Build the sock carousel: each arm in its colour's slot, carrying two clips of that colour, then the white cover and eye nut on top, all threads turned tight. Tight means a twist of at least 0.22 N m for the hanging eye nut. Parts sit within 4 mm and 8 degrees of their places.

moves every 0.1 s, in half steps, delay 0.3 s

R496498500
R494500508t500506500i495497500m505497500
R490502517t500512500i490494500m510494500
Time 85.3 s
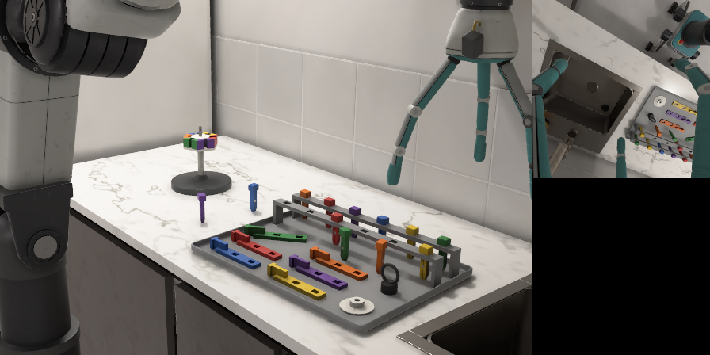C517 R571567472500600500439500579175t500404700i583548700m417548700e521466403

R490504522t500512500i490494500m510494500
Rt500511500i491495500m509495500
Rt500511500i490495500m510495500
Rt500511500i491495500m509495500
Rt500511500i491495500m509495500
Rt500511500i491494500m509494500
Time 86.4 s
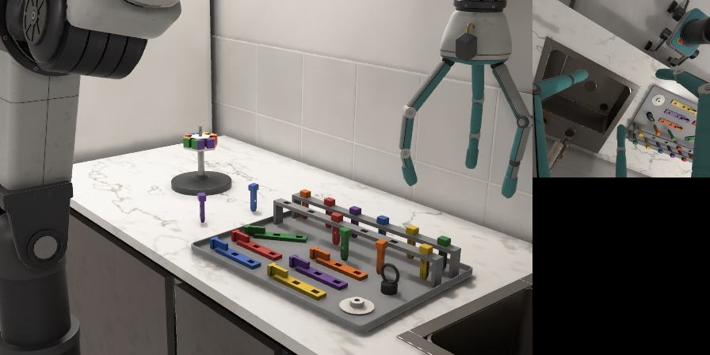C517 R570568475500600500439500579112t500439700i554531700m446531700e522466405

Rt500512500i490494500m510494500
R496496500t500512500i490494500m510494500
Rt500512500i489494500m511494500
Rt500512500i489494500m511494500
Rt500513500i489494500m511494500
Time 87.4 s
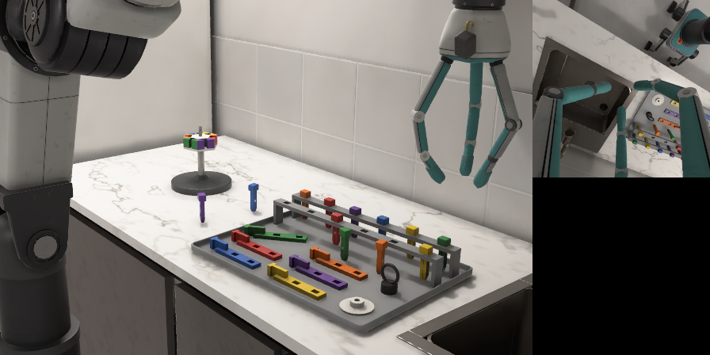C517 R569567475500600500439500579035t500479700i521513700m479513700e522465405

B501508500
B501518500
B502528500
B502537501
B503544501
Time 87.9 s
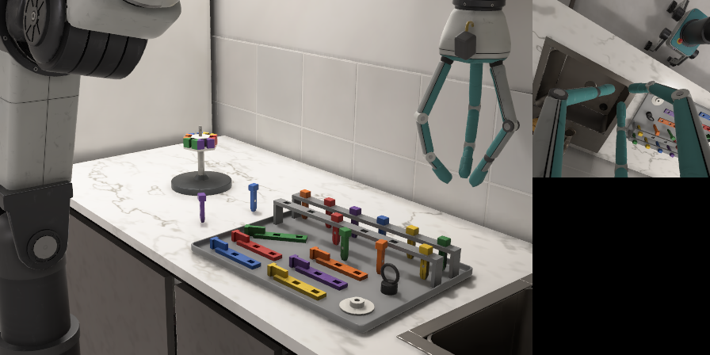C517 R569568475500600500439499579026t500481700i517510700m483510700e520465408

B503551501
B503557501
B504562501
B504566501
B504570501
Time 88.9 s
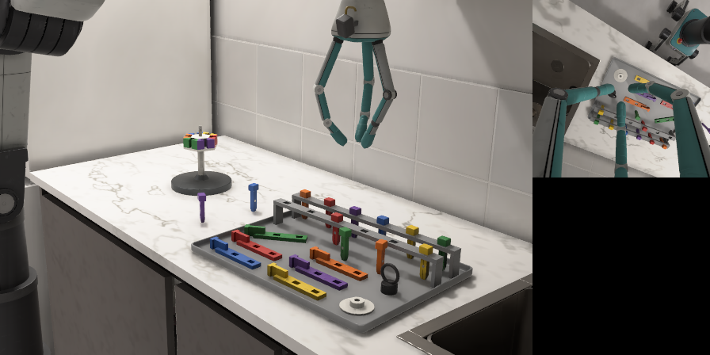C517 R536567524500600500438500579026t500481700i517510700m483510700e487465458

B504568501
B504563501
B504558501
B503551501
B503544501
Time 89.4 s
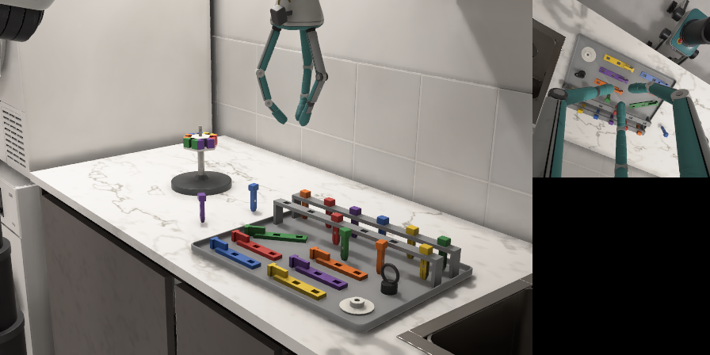C517 R515567555500600500438500578026t500481700i517510700m483510700e467465487

B502536501
B502528501
B501519500
B501510500
hold
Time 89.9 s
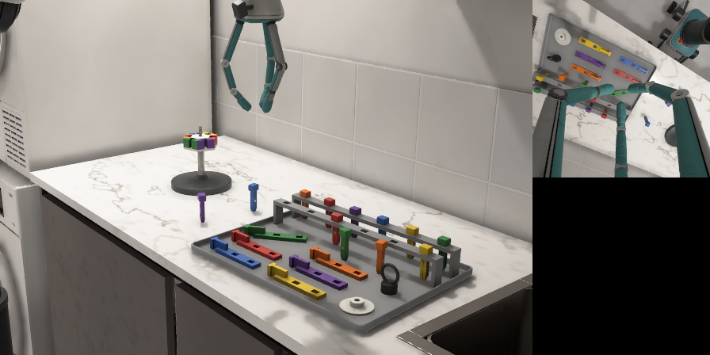C517 R502567575500600500438500578026t500481700i517510700m483510700e455466504

hold
hold
hold
hold
B500500500
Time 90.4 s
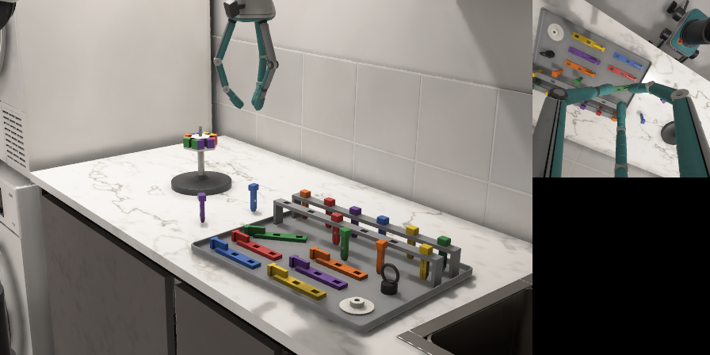C517 R500567577500600500438500578026t500481700i517510700m483510700e454466506

hold
hold
R498496499e499516493
Re495520493
Re493526492
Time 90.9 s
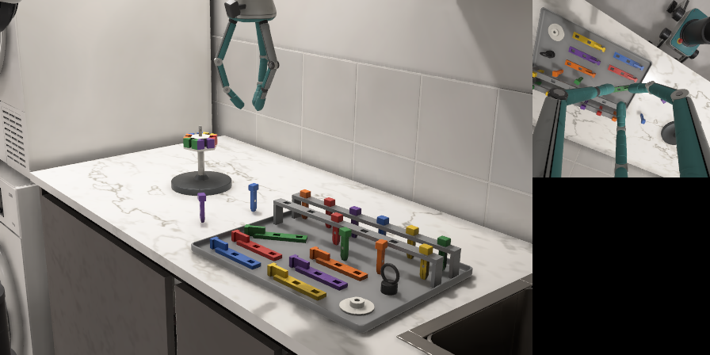C517 R500567578500600500438500578026t500481700i517510700m483510700e453465507

Re492528494
Re490532493
Re490536493
Re487540494
Re487542494
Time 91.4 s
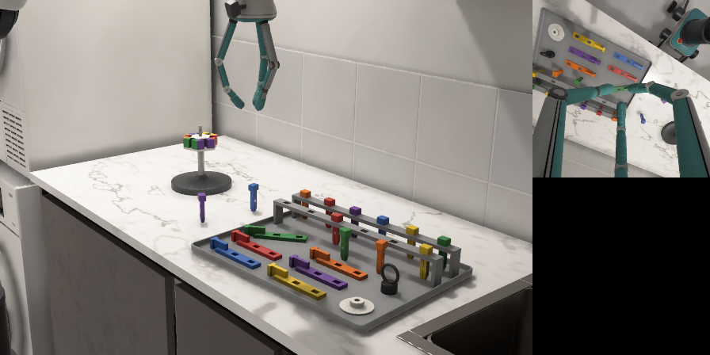C517 R500567577500600500438500578026t500481700i517510700m483510700e452469507

Re487544496
R496496500e487546496
Re488546497
Re488546497
Re489544499
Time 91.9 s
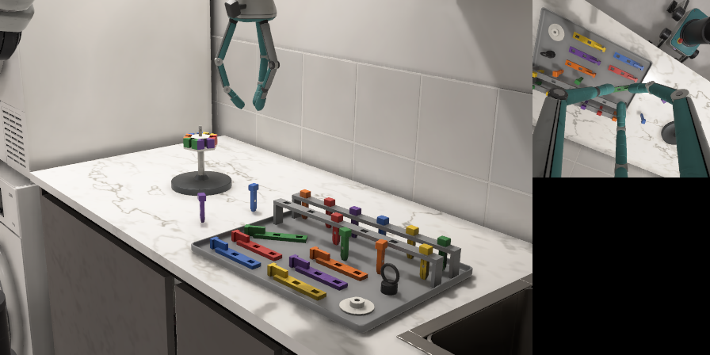C517 R500567577500600500438500578026t500481700i517510700m483510700e449476506

Re489544499
Re491544500
Re491544500
Re493546501
Re493544501
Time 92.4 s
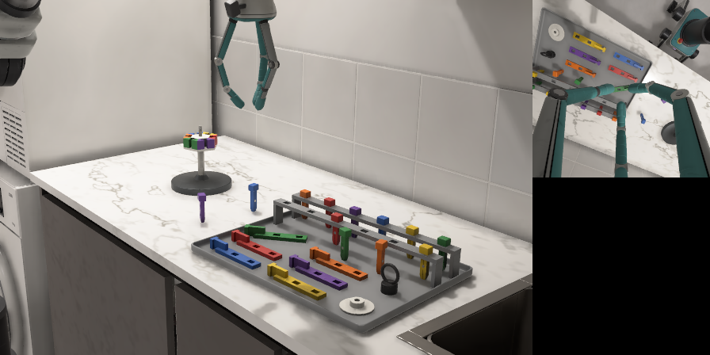C517 R500567577500600500438500578026t500481700i517510700m483510700e446484507

Re495540502
Re497534501
R496500500e497528501
Re500522500
hold
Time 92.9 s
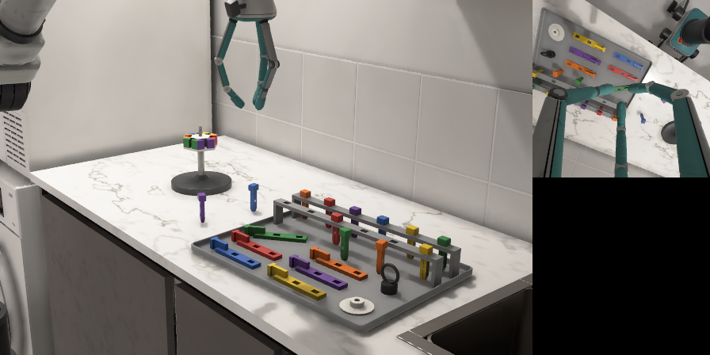C517 R500567577500600500438500578026t500481700i517510700m483510700e444492507

hold
hold
hold
hold
R500498496
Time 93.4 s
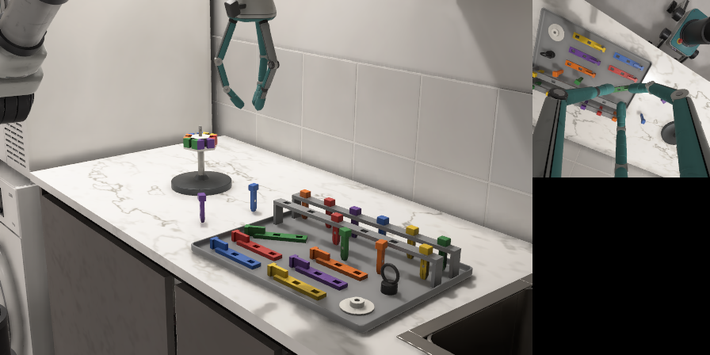C517 R500567577500600500438500578026t500481700i517510700m483510700e444494508

R502496486503502499500
R506496474503506499500
R509494462504508497500
R512494452505510498500
R516496443506510496500
R519500434508512497500
R518504426508514497500
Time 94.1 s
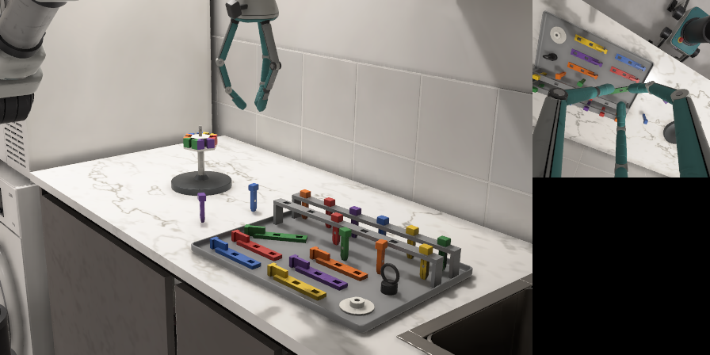C517 R502567573500600501440499580026t500481700i517510700m483510700e442496503

R518508422509514500500
R518516417509514500500e487562440
R518524417511514501500e491572440
R518532417511514501500e493580441
R515540423510514503500e497584445
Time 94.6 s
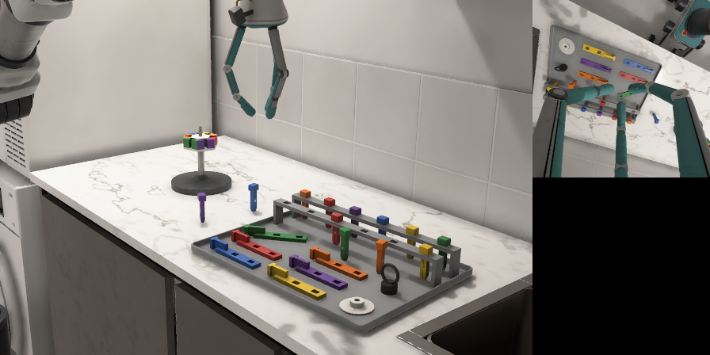C517 R507568559502600508447494585026t500481700i517510700m483510700e439505492

R515550432511512505500e502590450
R515558441511510505500e507594457
R515566451510506507500e515598465
R515570465510504507500e520602472
R516572481509500509500e528600483
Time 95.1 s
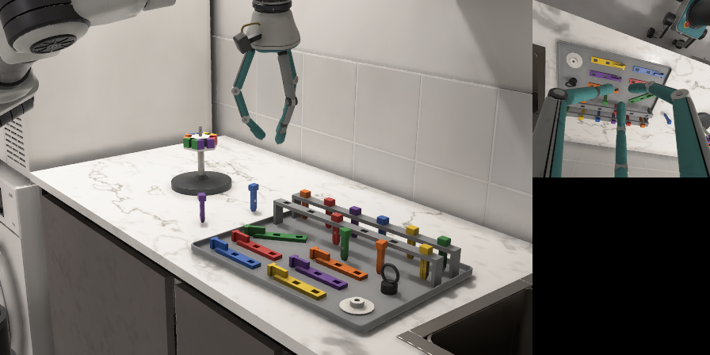C517 R511575544501599516456486589026t500481700i517510700m483510700e438522481

R518574495507498508500e537598493
R519574511505494507500e541596502
R519570525504492506500e550586515
R522562537502490505500e553578523
R523554549500488504500e559566533
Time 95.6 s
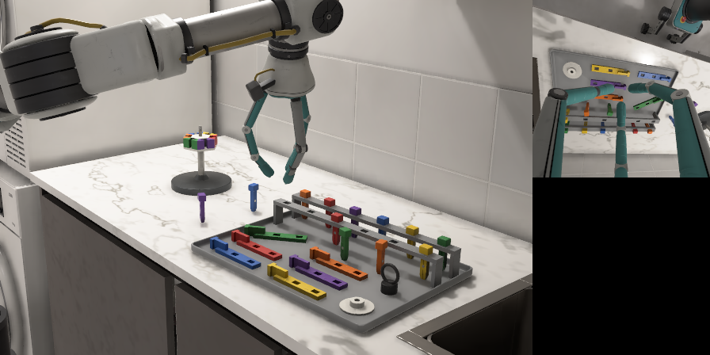C517 R514590538496597523458477588026t500481700i517510700m483510700e443542477

R524544556498486504500e561556539
R523534562496484503500
R524526565494484499500
R525516568492482498500
R526506566491484496500
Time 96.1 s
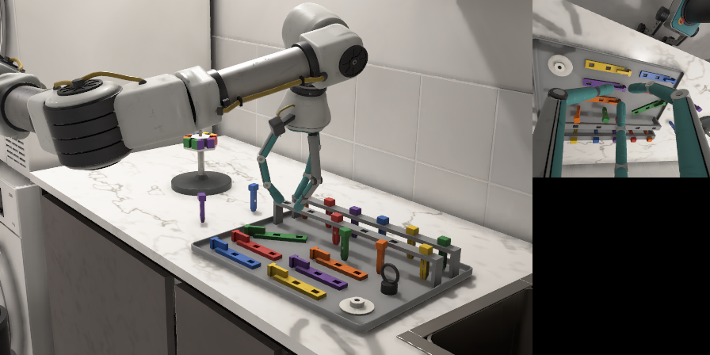C517 R519603547490597524452474584026t500481700i517510700m483510700e454555484

R525496563489484495500
R524488560488484492500e551502556
R524480556486486491500
R522474551487486489500
R520470545486488491500
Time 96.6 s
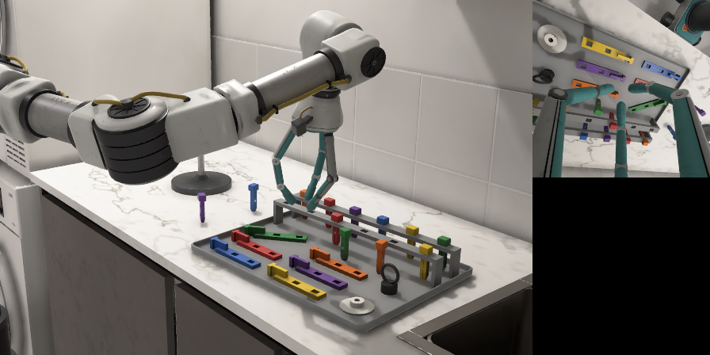C517 R525606560489598517442480579026t500481700i517510700m483510700e467562496

R518470537486490491500
R517470533487492489500
R514470527489494490500e518464527
R510472520491494491500
R507474517492496494500
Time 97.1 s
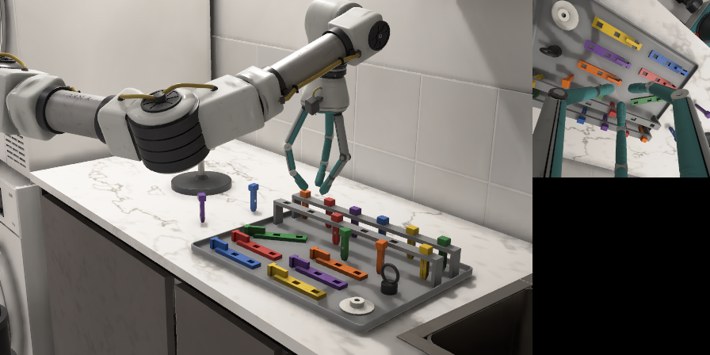C517 R530601569494600507434491575026t500481700i517510700m483510700e474560507

R505480513494496495500
R505486509495498496500
Re497468501
Re495470496
R496494500
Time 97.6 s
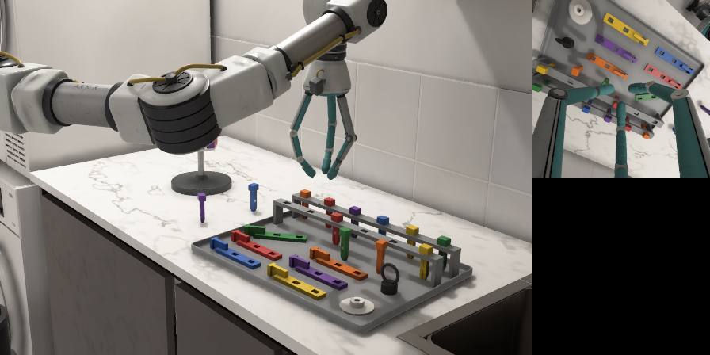C517 R533596572499600501431499573026t500481700i517510700m483510700e476555511

hold
hold
hold
R497518501
R498542499
R502576496
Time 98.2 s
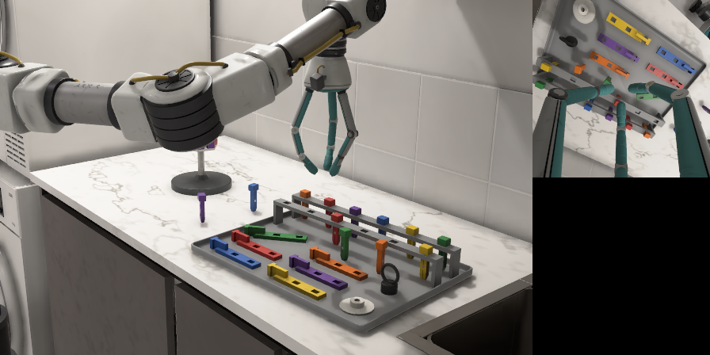C517 R534596572500600500431500573026t500481700i517510700m483510700e477554511

R503600495
R505618494
R503624493
R503616495
R503600495
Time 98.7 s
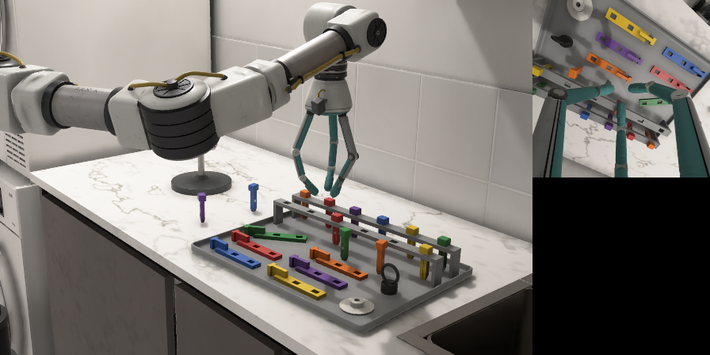C517 R534611572500600500431500573026t500481700i517510700m483510700e475559508

R502576496
R501554498
R498530499
hold
hold
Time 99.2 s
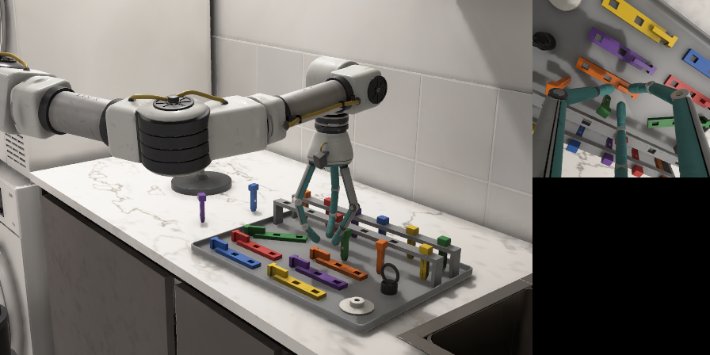C517 R536631571500600500431500573026t500481700i517510700m483510700e474563506

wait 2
R497506501
R497514501498500499500
R496520498
R497518501t500504500i497498500m503498500
R497512501t500506500i495497500m505497500
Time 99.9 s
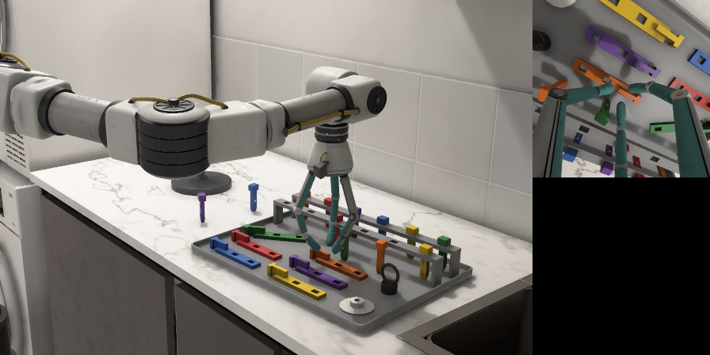C517 R536633571500600500431500573026t500481700i517510700m483510700e474564506

R497506501t500506500i495497500m505497500
Rt500506500i495497500m505497500
Rt500506500i495497500m505497500
Rt500506500i495497500m505497500
Rt500506500i495497500m505497500
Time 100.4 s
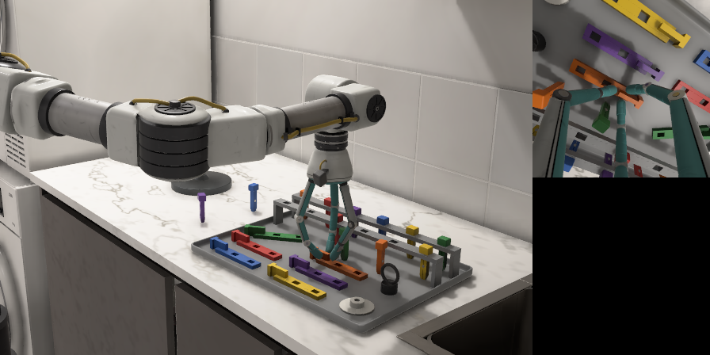C517 R536637571500600499431501573014t500487700i512507700m488507700e474565506

Rt500503499i495497498m505497498
Rt500506497i490494495m510494495
Rt500508496i488493494m512493494
Ri489495495m511495495
Rt500507497
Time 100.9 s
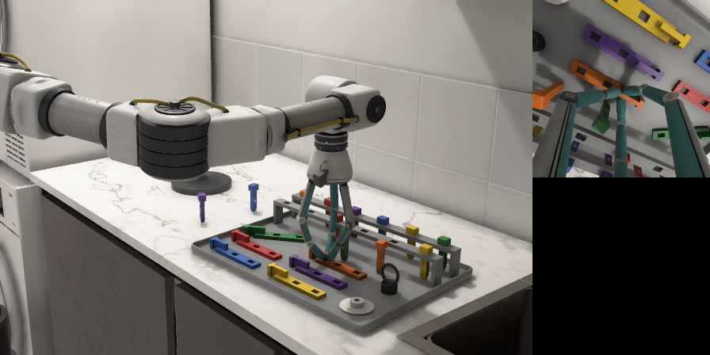C517 R536637571500600500431500573005t500493700i508504700m492504700e474565506

hold
R496484500
R496464500
R494432504500498500500
R489404513500494500500
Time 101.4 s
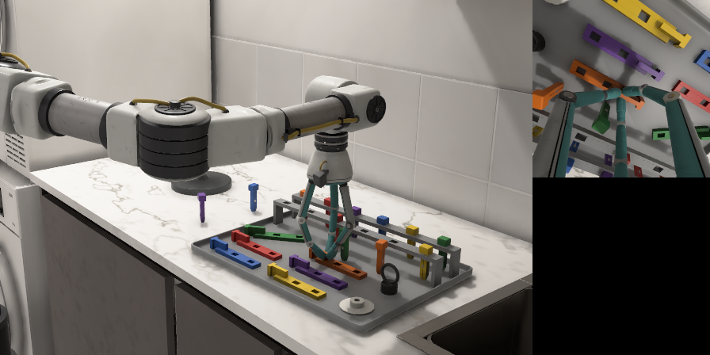C517 R536637571500600499431500573003t500494699i508504699m492504699e474565506

R479396530500480500500
R462406551500458500500e513478520
R448428570500438500500
R439450584500422500500
R435466589499414502500
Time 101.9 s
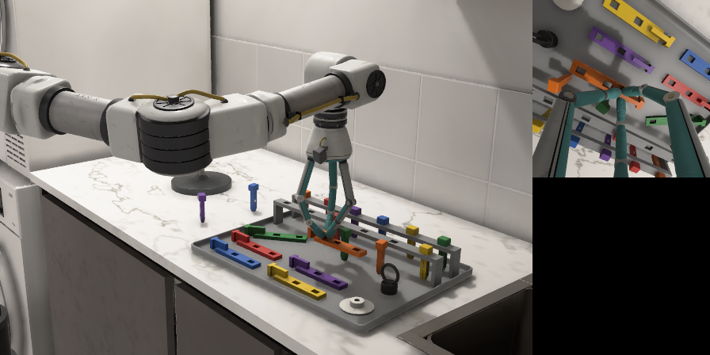C517 R534622573500600500427500569003t500494699i508504699m492504699e475561508

R434474590499412502500
R433476592499412502500
R433476592502412501500t500506498i488496495m512495495
R433476592502412501500
R432476589502412501500
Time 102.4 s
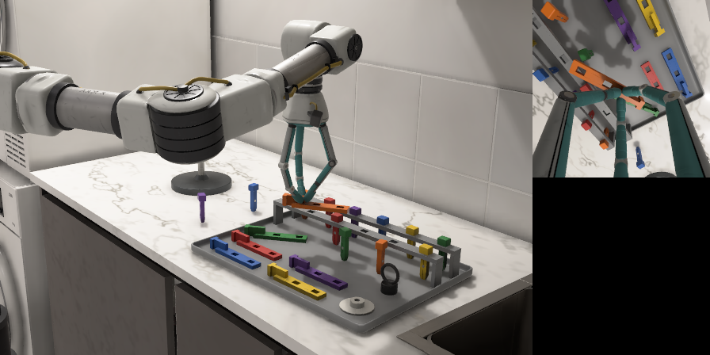C517 R522614590500600499402500520003t500494699i508504699m492504699e479560516

R433476592502412501500e522492560
R431476591502410501500
R433476592502410501500
R432476589502410501500
R434476590502412501500e517482566
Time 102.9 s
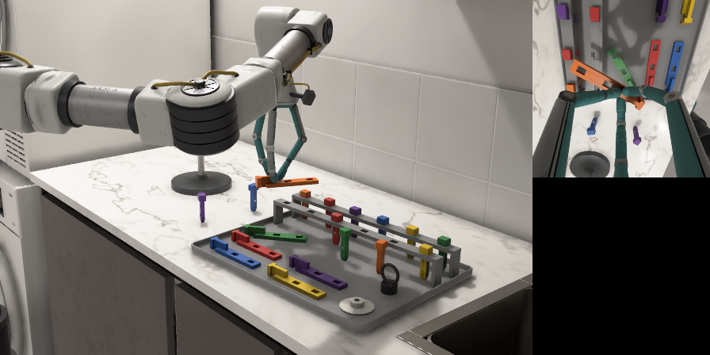C517 R509609608500600500409500459003t500494699i507504699m492504699e484559528

R433474592503412499500e514472567
R433474592503412499500m512496496e513470575
R431474591503412499500e509468573
R432476589502412501500e506466579
R434478590502412501500e504470580
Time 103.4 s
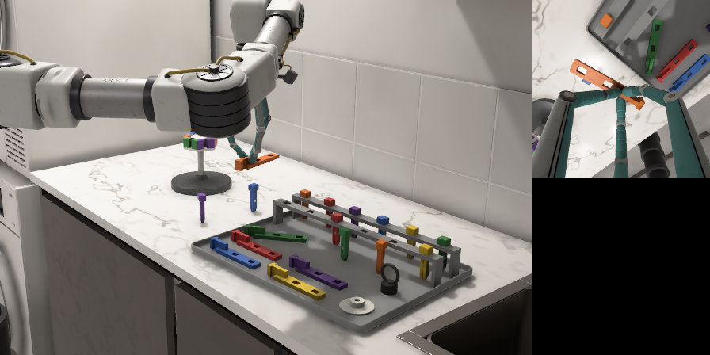C517 R496605627500600500451500413003t500494699i507504699m492504699e487555543

R434478590502412501500
R434476590503412499500
R434476590503412499500e494468586
R431476591503410499500e490464586
R431478591503410499500
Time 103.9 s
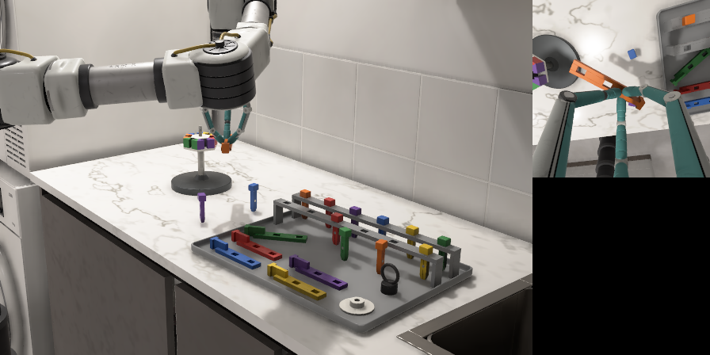C517 R482601645499600500512501401003t500494699i508504699m492505700e488549561

R431484591503410499500
R433492592503412499500
R433496592503412499500
R433498592502412501500
R431500591502414501500
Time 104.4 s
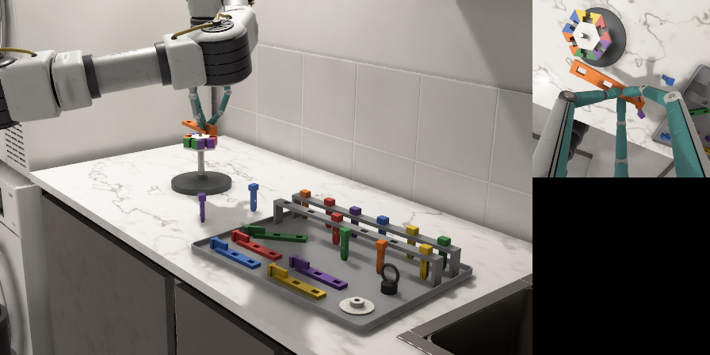C517 R469597663499600501568501427003t500494699i508504699m492505700e484544580

R437508585503424499500
R445520573503442499500t500505499m513496495
R459532553503462499500
R473538533501478498500
R484532519
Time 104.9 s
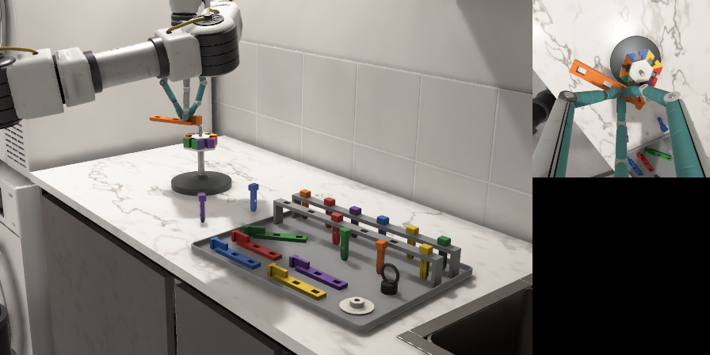C517 R456597682498600501597502478003t500494699i508504699m492505700e478544599

R492520507
hold
hold
hold
R493504501498502504500
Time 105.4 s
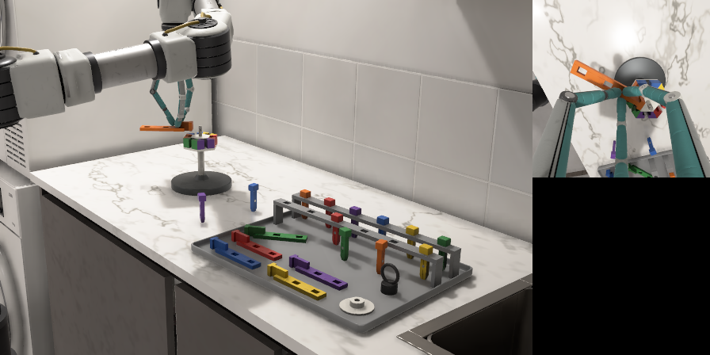C517 R452604688499600501600501491003t500494699i508505699m493505699e476547603

R490512502497504505500
R492514503
R495512502i488497496
R496510500
R496510500
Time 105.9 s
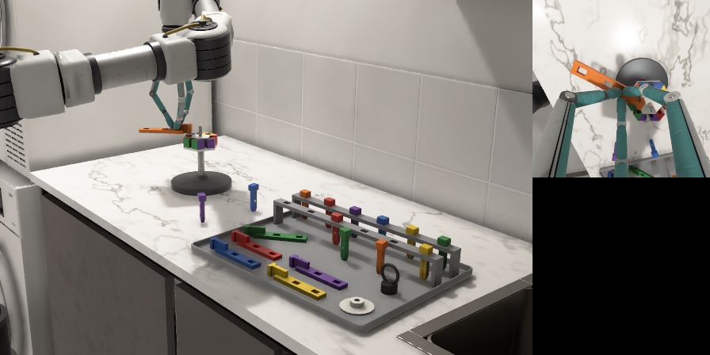C517 R451606688497600500599503489003t500494699i508505699m493505699e476548603

R496508498
hold
hold
hold
R497510501
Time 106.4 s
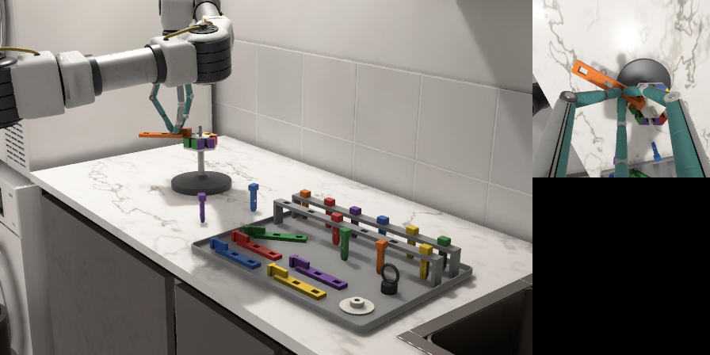C517 R451608688496600500599504489003t500494699i508505699m493505699e476550603

R497520501
R497524501
R497518501t500503499i491497497m510496497
R497510501t500501500i497499499m503499499
Rt500499500i501500500m499500500
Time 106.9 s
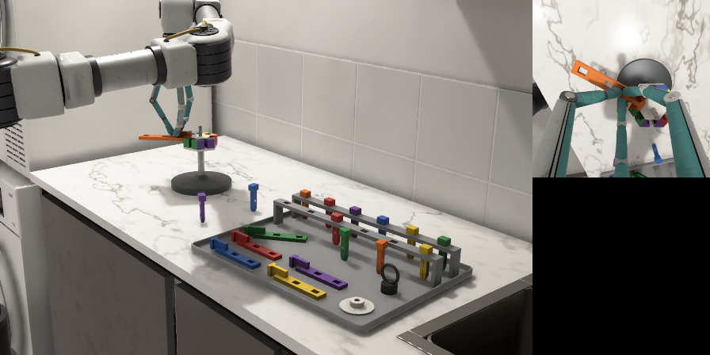C517 R451610688496600500599503489003t500494699i508505699m493505699e476551603

Rt500499500i501501500m499501500
Rt500498500i501501500m499501500
Rt500498500i502501500m498501500
Rt500493500i504503500m496503500
Rt500491500i506503500m495503500
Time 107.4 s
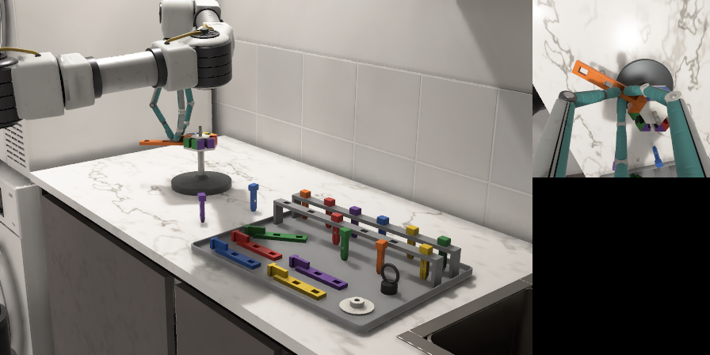C517 R451612688497600500599503489008t500492700i510506700m491506700e476552603

Ri504502500
hold
hold
hold
R499478497t500495500i504502500m495502500
